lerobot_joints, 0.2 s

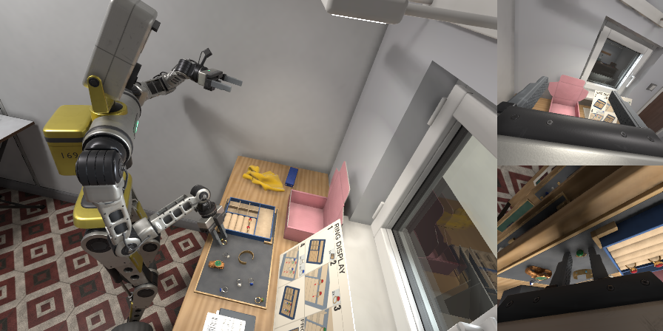R joints -1 1 -27 108 -28 -94 64, 394 -160 25, 38 -34 -86, 66 75 0, 30. L joints 63 64 -31 138 52 -53 -127, 448 149 530, 85 -52 -7, -51 -85 14, 110. Torso joints 467. Base. Camera 253 -822 903, 24 77 -60, 97 -21 12
{"right_j1.pos": -0.7, "right_j2.pos": 1.3, "right_j3.pos": -27.4, "right_j4.pos": 107.6, "right_j5.pos": -27.9, "right_j6.pos": -93.9, "right_j7.pos": 63.7, "right_grip.pos": 27, "left_j1.pos": 62.9, "left_j2.pos": 63.8, "left_j3.pos": -31.4, "left_j4.pos": 137.9, "left_j5.pos": 52.4, "left_j6.pos": -52.9, "left_j7.pos": -126.8, "left_grip.pos": 100, "t1.pos": 466.6, "forward.pos": 0.0, "left.pos": 0.0, "turn_left.pos": 0.0}

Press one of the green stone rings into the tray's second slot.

{"right_j1.pos": -0.9, "right_j2.pos": 1.3, "right_j3.pos": -27.3, "right_j4.pos": 107.1, "right_j5.pos": -27.9, "right_j6.pos": -93.1, "right_j7.pos": 63.9, "right_grip.pos": 27, "left_j1.pos": 62.9, "left_j2.pos": 63.7, "left_j3.pos": -31.4, "left_j4.pos": 137.8, "left_j5.pos": 52.4, "left_j6.pos": -52.9, "left_j7.pos": -126.9, "left_grip.pos": 100, "t1.pos": 466.6, "forward.pos": -0.2, "left.pos": -0.1, "turn_left.pos": 0.0}
